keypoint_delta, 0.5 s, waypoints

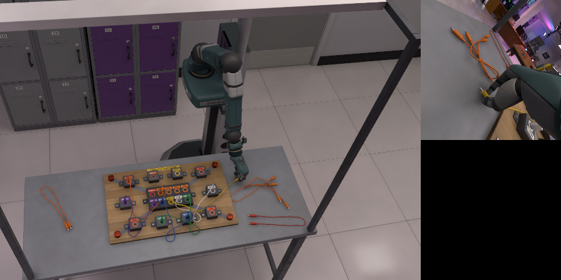R 318 1830 1273, -11 99 -8, 53 -1 -85, 1, tips 15 35 124, 16 58 125, 7 44 65. Base. Camera 1846, 8 77 63, 100 -10 0

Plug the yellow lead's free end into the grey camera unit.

R482500485554502523540502526t501504499i500496499m499500501 B500500500
